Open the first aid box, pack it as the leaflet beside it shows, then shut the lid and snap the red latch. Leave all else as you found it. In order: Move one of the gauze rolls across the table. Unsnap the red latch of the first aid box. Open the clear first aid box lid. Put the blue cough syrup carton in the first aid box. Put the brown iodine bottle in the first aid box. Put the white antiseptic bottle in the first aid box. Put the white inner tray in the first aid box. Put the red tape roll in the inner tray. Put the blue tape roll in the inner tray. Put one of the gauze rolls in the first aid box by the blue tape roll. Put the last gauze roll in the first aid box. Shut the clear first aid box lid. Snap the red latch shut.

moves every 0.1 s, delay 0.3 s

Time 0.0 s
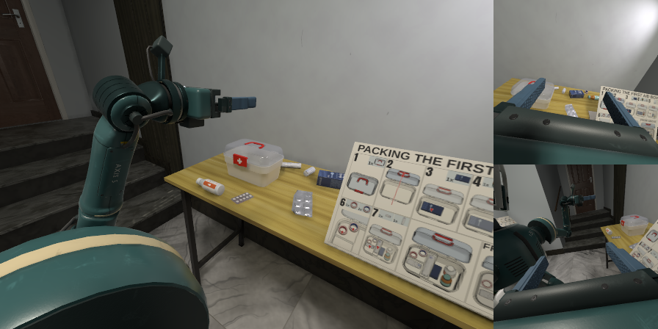C525 R584535265415509552553499585110e607587193 L493516371566507575575499434110e425581331 E550524

hold
R500498500 L500498500
R500494500e500494500 L500494500e500494500
R500488500e500488500 L500488500e500488499
R500482500e499482499 L500482500e500483499
R500478500e500478500 L500478500e500478500
R500473500e501475501 L500473500e499473502
R500472500e502474502 L500472500e499471503
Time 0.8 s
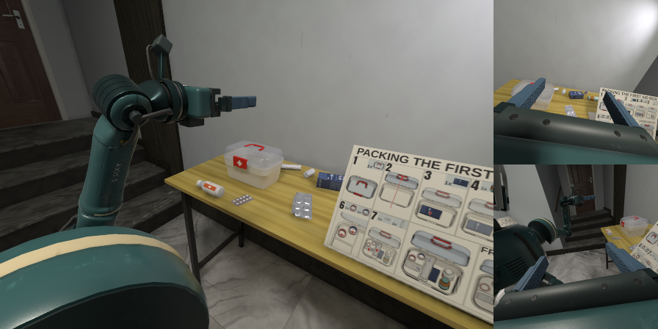C525 R584535265415509552553499585110e607587193 L493516371566507575575499434110e425580331 E550524

R500475500e501476501 L500475500e500475502
R500478500e500478500 L500478500e500478500
R500479500e500479500 L500478500e500479500
R500480500e500480499 L500480500e500480500
R500481500e500481500 L500481500e500481499
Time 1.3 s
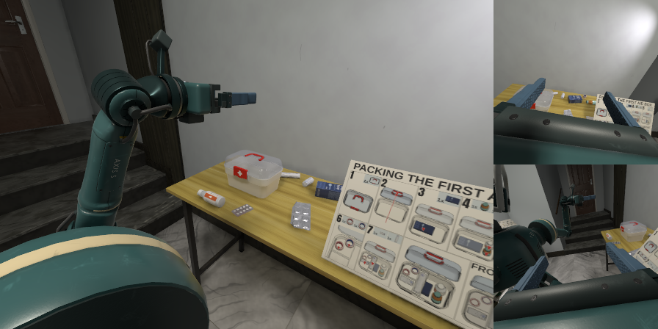C525 R584533265415509552553499585110e608587194 L493514371566507575575499434110e425580332 E550524

R500480500e500480500 L500480500e500480499
R500479500e500479500 L500479500e500479500
R500480500e500480499 L500480500e501481500
R500479500e500479500 L500480500e500480500
R500480500e500480500 L500480500e500480499
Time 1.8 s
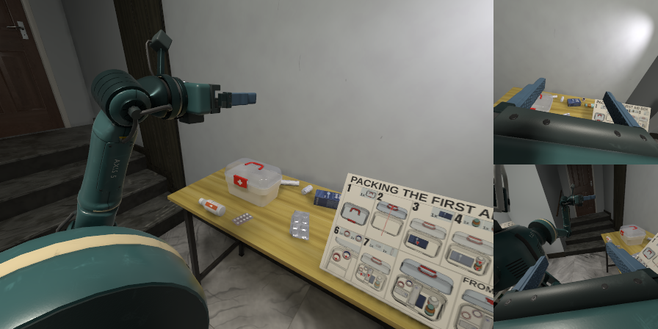C524 R584533265415509552553499585110e608586194 L493514371566507575575499434110e425578332 E550524

R500480500e500480500 L500480500e500480499
R500481500e499480500 L500480500e501480500
R500480500e500479500 L500480500e500480500
R500482500e499481499 L500482500e500482499
R500486500e498484498 L500487500e501487497
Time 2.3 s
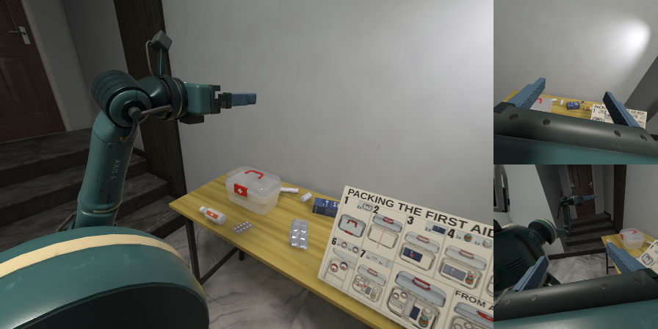C525 R584533266415509552553499585110e608586194 L493515371566507575575499434110e425579331 E550524

R500493500e498491498 L500493500e501493498
R500498500
L500500500
hold
hold
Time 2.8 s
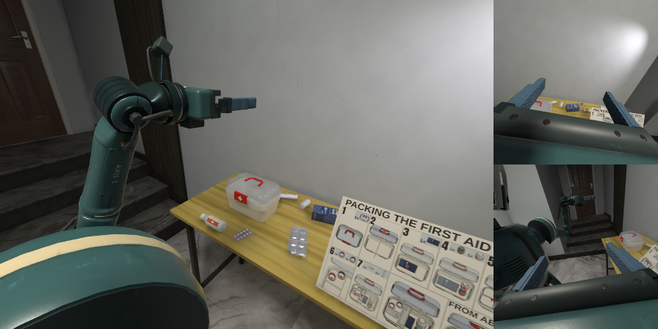C524 R584535266415509552553499585110e607587193 L493516371566507575575499434110e425581331 E550524

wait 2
B500503499
B501506497
B502509495
B502512493
B503515492
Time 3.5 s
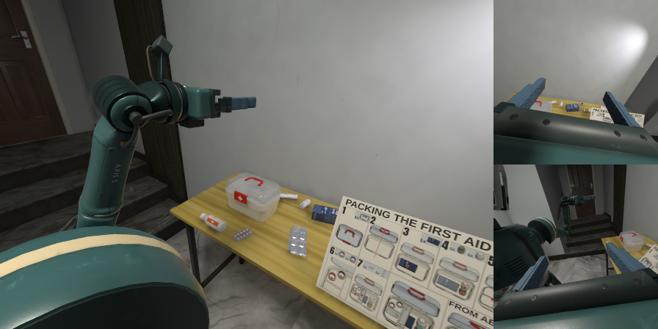C524 R584535266415509553553499585110e607587194 L493516371566507575575499434110e425581331 E550524

B503518491
B504520489
B504523488
B505525487
B505527486
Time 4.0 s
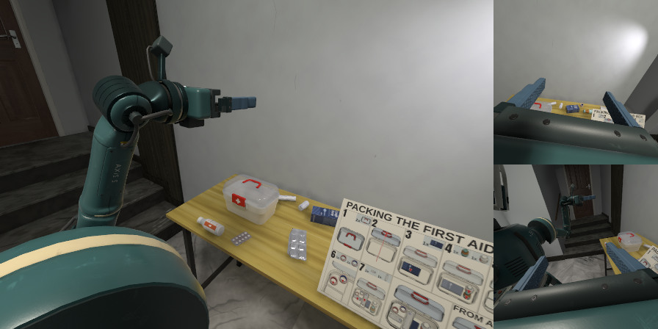C524 R584535266415509553553499585110e606587194 L493516371566507575575499434110e425580332 E550524

B505529484
B506532483
B506534482
B507535481
B507536480
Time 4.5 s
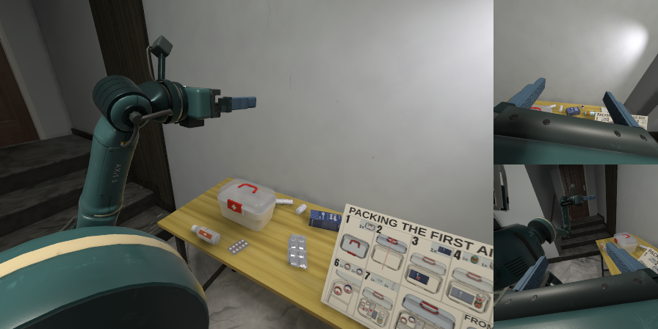C524 R584535266415509553553499585110e606587194 L493516371566507575575499434110e425580333 E550524

B507538480
B507539479
B508540479
B508541478
B508541478
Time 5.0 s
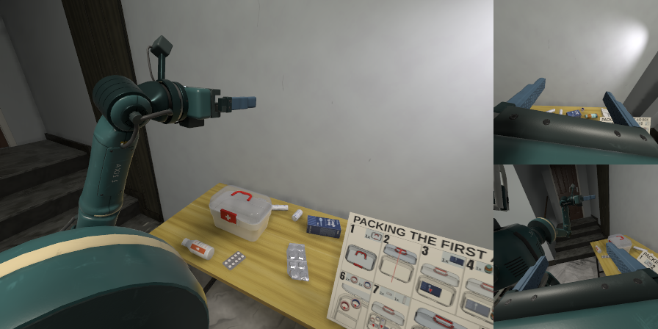C524 R584535266415509553553499585110e606587194 L493516371566507575575499434110e425580333 E550524

B508541478
B508541478
B508541478
B508541478
B508540479
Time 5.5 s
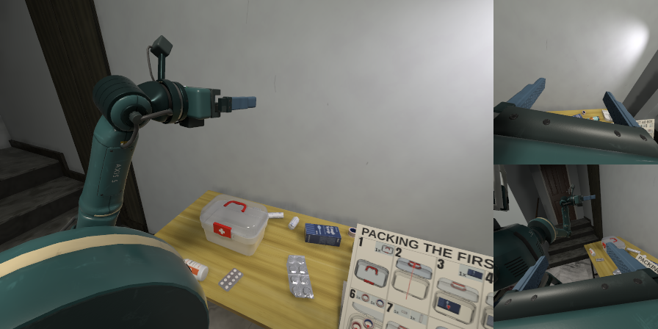C524 R584535266415509553553499585110e606587194 L493516371566507575575499434110e425580333 E550524

B507539479
B507538480
B507536480
B507535481
B506533482
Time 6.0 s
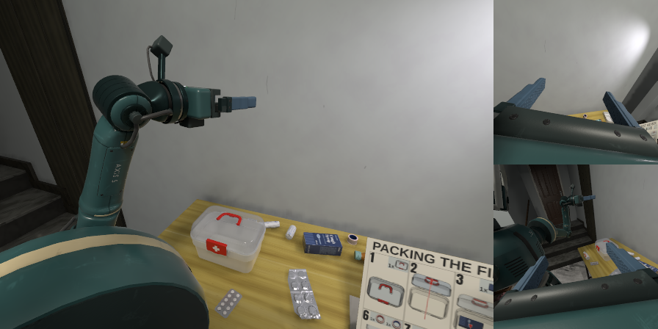C525 R584535265415509553553499585110e606587194 L493516371566507575575499434110e425580333 E550524

B506532484
B505530485
B505528485
B505525486
B504522488
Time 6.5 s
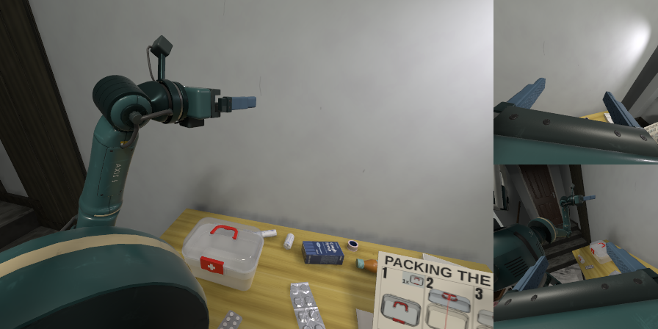C524 R584535266415509553553499585110e606587194 L493516371566507575575499434110e425580332 E550524

B504520489
B503517491
B503515492
B502512494
B501509495
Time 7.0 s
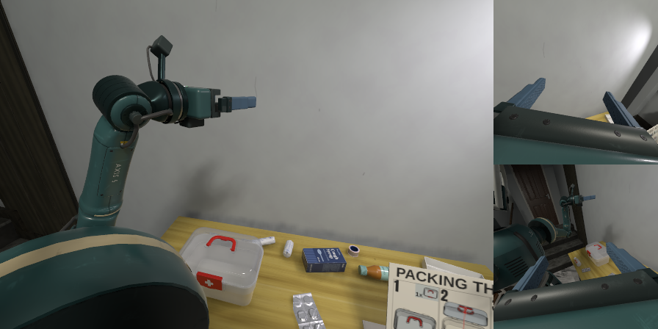C524 R584535266415509553553499585110e607587194 L493516371566507575575499434110e425580332 E550524

B501506497
hold
hold
hold
hold
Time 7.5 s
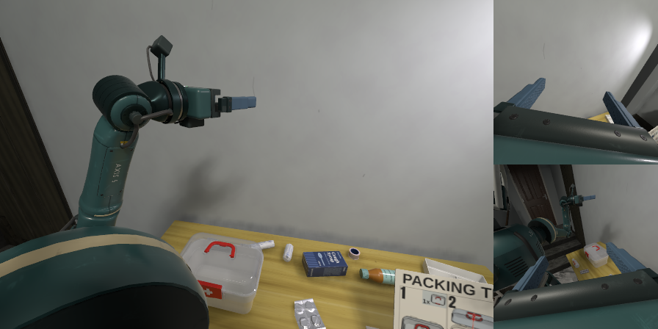C524 R584535266415509552553499585110e607587193 L493516371566507575575499434110e425580331 E550524

hold
hold
E494512
E480538
E465567
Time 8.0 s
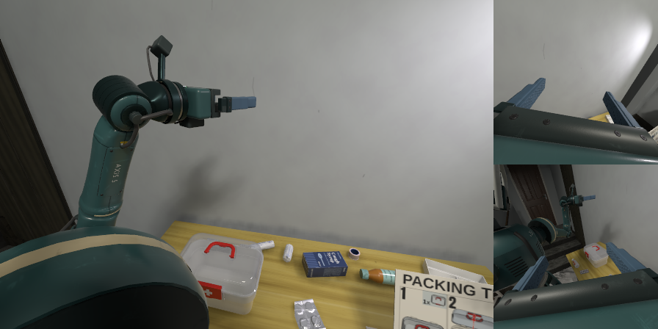C525 R584535266415509552553499585110e607587193 L493516371566507575575499434110e425580331 E550524

E455586
E457582
E470558
hold
hold
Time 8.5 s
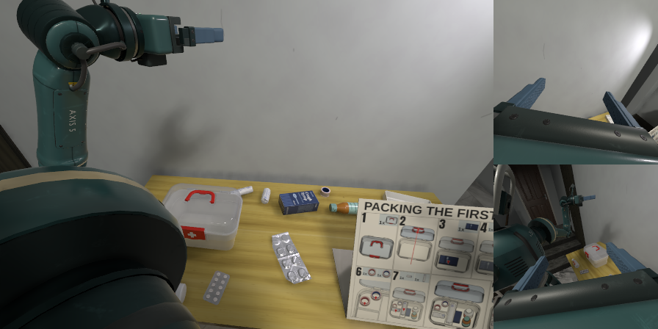C542 R577528281408509538538499592110e611580213 L470509370553507585585499447110e409574319 E541542

hold
hold
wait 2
L501519512496503504460
L501538524492505508460
L501548530490506510460
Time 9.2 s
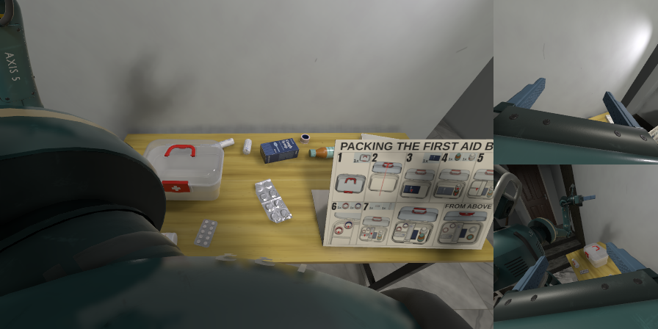C548 R574526286406509533533499594110e612578221 L462507369548507587588499452110e404572315 E538548

L501547529490507510460
L502547527490507510466
L503549526490506510500
L504550524490506509500
L504550522491506509500
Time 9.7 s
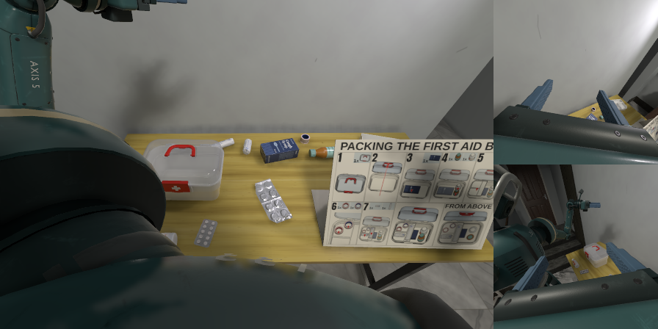C548 R574526286406509533533499594110e612578221 L463527382554526580582504443075e405577311 E538548

L505550519491506509500
L506551517491505509500
L507552515491505509500
L507553514492505508500e496493501
L508552513492505508500e497491504
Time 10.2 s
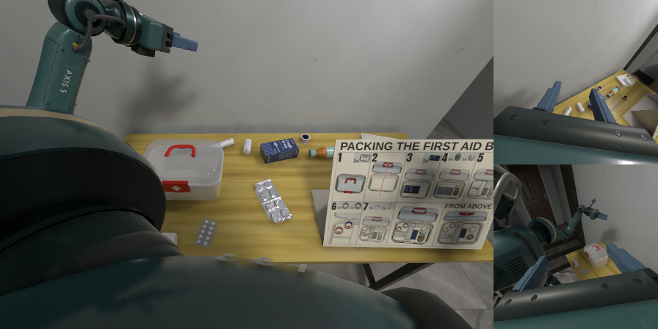C548 R574526286406509533533499594110e612578220 L465553393556548567574507433055e404577310 E538548

L508552513492505508500
L507551513492506508500
L507552513491506508500
L507551513492505509500
L507551513492505509500e518501519
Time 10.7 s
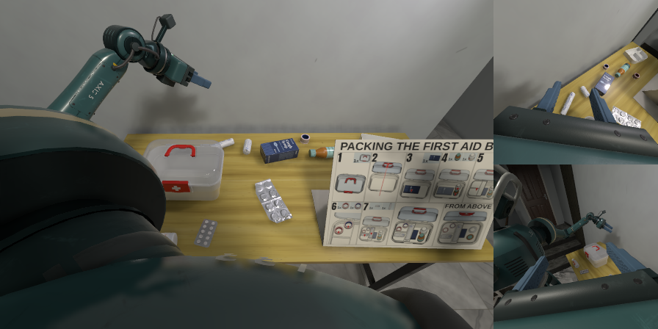C548 R574526286406509533533499594110e612578220 L469581401553566553567507426055e403572313 E538548

L506551513491505508500e526511519
L507552513491506508500
L507552513492506509500
L507551511492505509500
L507551504492505508500
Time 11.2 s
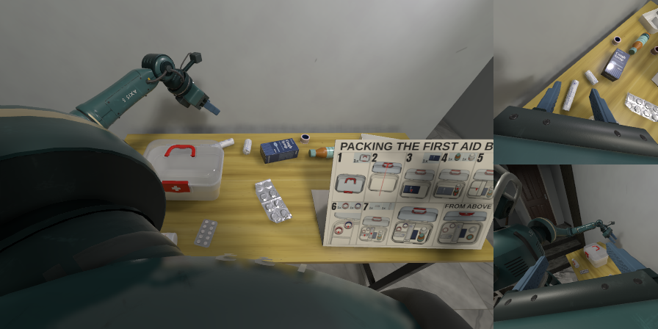C548 R574526286406509533533499594110e612578220 L473609408546581536558504418055e414574323 E538548

L506549499494504506500
L503532497497502504500
hold
hold
hold
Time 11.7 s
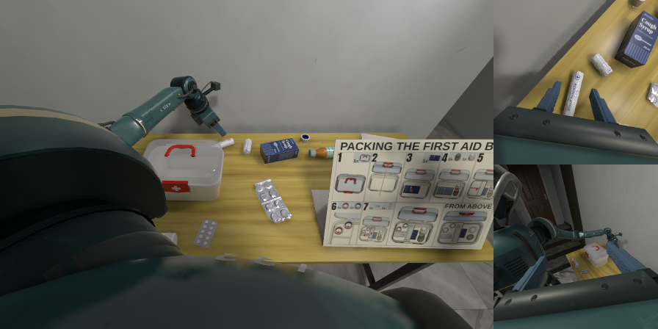C548 R574526286406509533533499594110e612578220 L476635410537590521550500413055e429580329 E538548

L503512501500500500500
L507524502500501500500
L509528502
L508523503
L506519503
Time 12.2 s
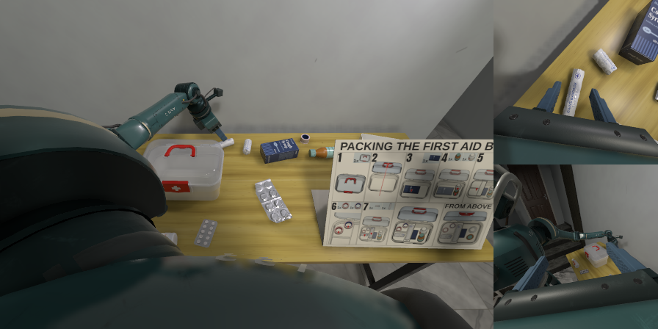C548 R574526286406509533533499594110e612578221 L477639410537591521549500413055e432581329 E538548

L506516504
L504510502
hold
hold
L499500500500500500466
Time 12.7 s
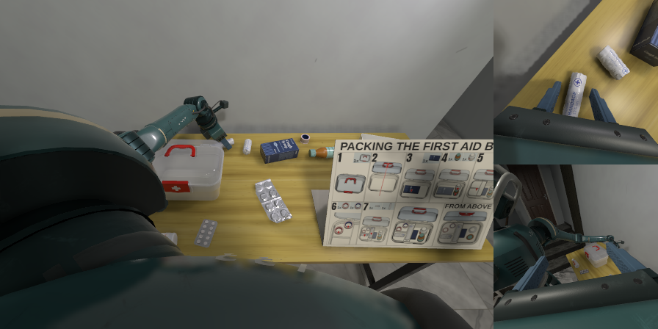C548 R574526286406509533533499594110e612578220 L481650412537591520549500413055e439583330 E538548

hold
hold
hold
hold
hold
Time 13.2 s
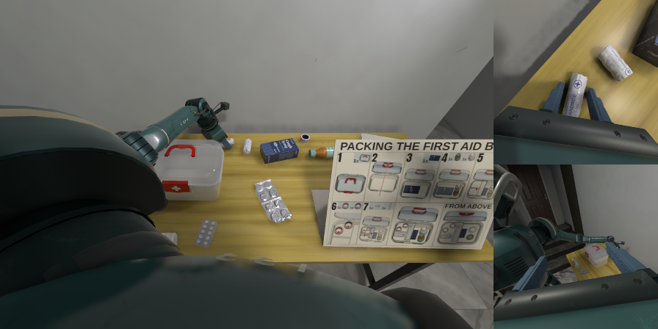C548 R574526286406509533533499594110e612578220 L481650412537591520549500413034e439583330 E538548

L500500500500500500497
hold
hold
hold
hold
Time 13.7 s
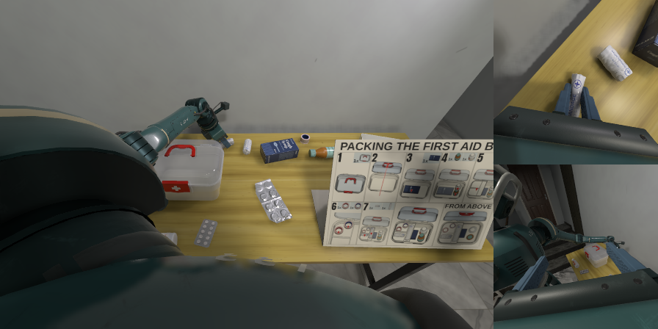C548 R574526286406509533533499594110e612578220 L481650412537591521549500413019e439583330 E538548

hold
L500484500
L498467500e485495499
L489456502500497500500
L480456503500494500500
L471455504500491500500
L466456504500490500500
L463457503499489500500
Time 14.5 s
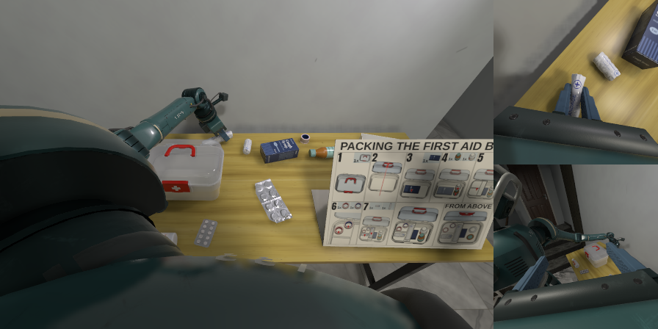C548 R574526286406509533533499594110e612578221 L478637412536591522551500414019e431579330 E538548

L460459500499488500500
L457462496500487500500e468480488
L455467491500487500500
L455473487500486500500e466480480
L456478484500486500500e470489476
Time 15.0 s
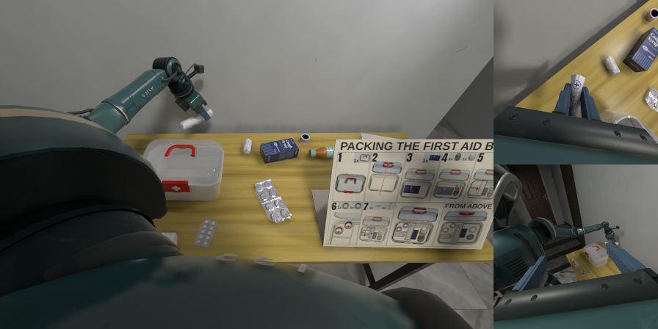C548 R574526286406509533533499594110e612578220 L459614413531591528567500426019e414568326 E538548

L456486481499486500500e476501473
L454493479499486500500e481509471
L453501476499486500500e484516468
L451508474500485500500
L451516472500485500500
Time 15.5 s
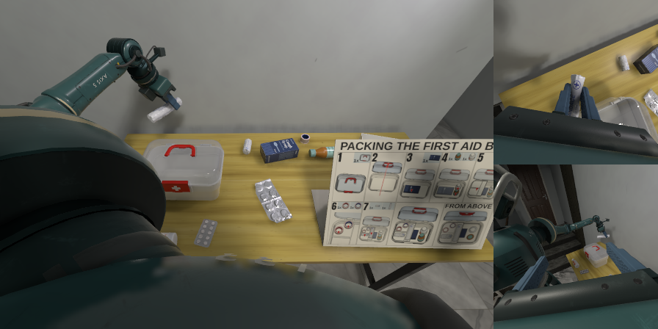C548 R574526286406509533533499594110e612577221 L436602406523591535584500445019e400565314 E538548

L453522471499485500500
L457529470499486501500
L463535469500486501500
L469540469500486500500
L474543470500487500500
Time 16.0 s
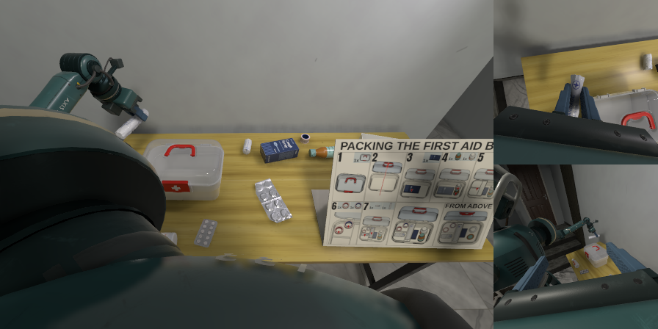C548 R574526286406509533533499594110e612578221 L411608392514590540595499469019e396577295 E538548

L479545471499488500500
L483546471499488500500
L488546475500490500500
L492546482500493500500
L495540490500496500500
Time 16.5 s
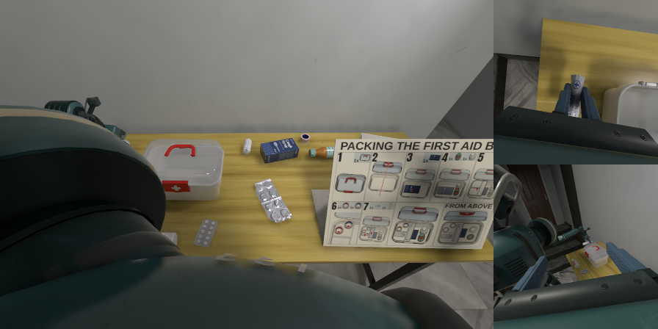C548 R574526286406509533533499594110e612578221 L397629376504591542600500492019e398587277 E538548

L498529497
L500517499
hold
hold
hold
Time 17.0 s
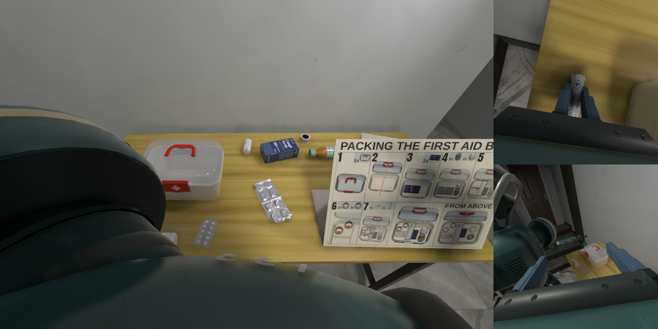C548 R574526286406509533533499594110e612578221 L394649369500591542600500501019e403593272 E538548

hold
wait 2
R501504508497507500478 L500500500500500500535
R502509515494515500500 L500498500
R503512518493518500500 L500485500e499499499
R503511518493518500500 L501471500
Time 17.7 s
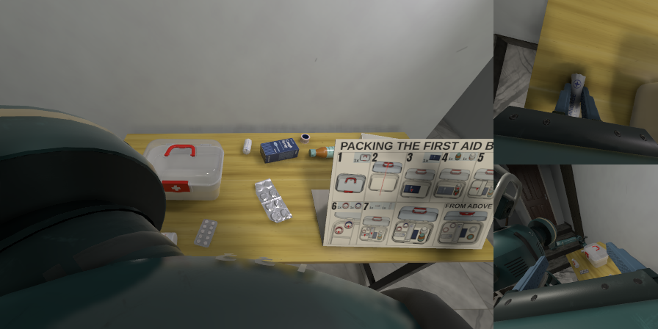C548 R574526286406509533534499594109e612578220 L394650369500591542600500501019e403593272 E538548

R503511519493518499500 L504462499501504500500
R503512518493518499500 L508458499502509499469
R504512518493518500500 L512456498503514498500
R504512518493518500500 L515457497503517498500
R504512519493518500500 L517460496503519498500
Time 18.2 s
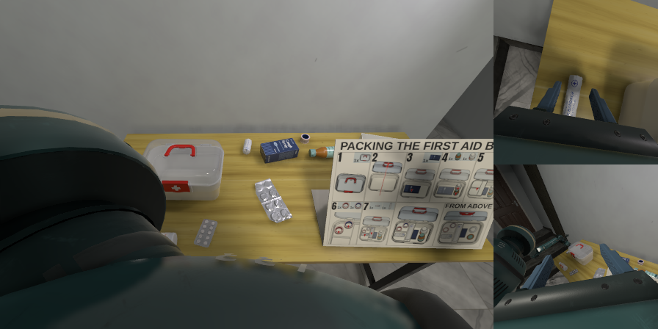C548 R575532296421516560561510578088e614578212 L395638369502590543600500497054e399589270 E538548

R504512518493518499500 L517462496503519497500
R504512517493518499500 L518464495504519497500
R504512517493519499500 L519467494504519497500
R503511516493518500500 L520471494503519497500
R503511514493518500500 L520474495503518497500
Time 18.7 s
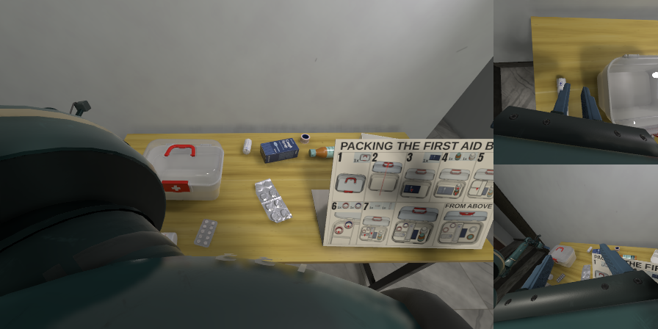C548 R577538306444526579583519552088e616576209 L403616367519587545594497466020e394583269 E538548

R503511513493518500500 L521477494504518498500
R504511512493518500500 L523480493504519498500
R503510510493518500500 L525484492503519497500
R503510509493518500500 L526487492503519497500
R502511508493518499500 L528490491504518497500
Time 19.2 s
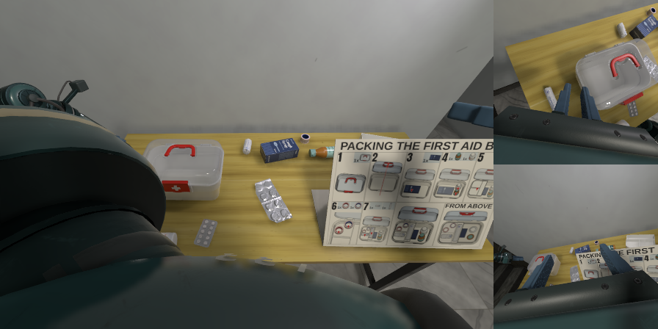C548 R579545314473537589595523520088e617573213 L413601364537583542578497437020e392580270 E538548

R502511507493518499500 L531492489504518497500
R502512505493519500500 L533494487503519497500
R501512502493518500500 L532495487503518498500
R499513499492518500500 L521497491502511499500
R497515497492518500500e493491523 L508499496501504499500
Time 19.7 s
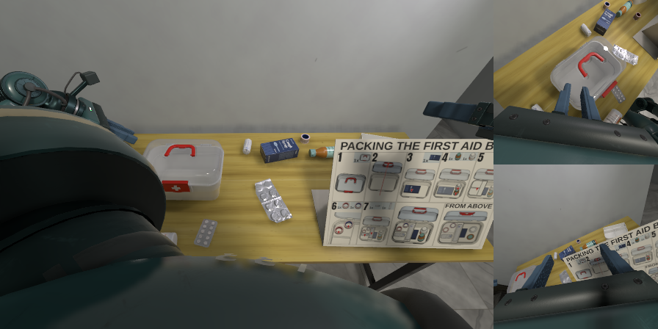C548 R580550318502548587596522485088e614571225 L428596359554578531552499415020e393580272 E538548

R496516494493518500500e498483519 Le503504500
R495517491493518499500e501477516
R494518486492518499500e500476517
R492519483492518500500e499477517
R491520480493517500500e496478517
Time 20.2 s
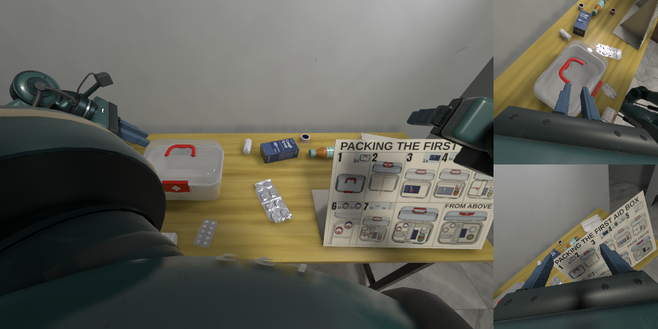C548 R580558316530559575586518452088e612564236 L436595356559577526540500408020e394582273 E538548

R490519479493517500500e496466518
R489519477492517501500e498447517
R490519474492518501500e495438517
R491519472492519500500e487444518
R491518473493518500500e484458517
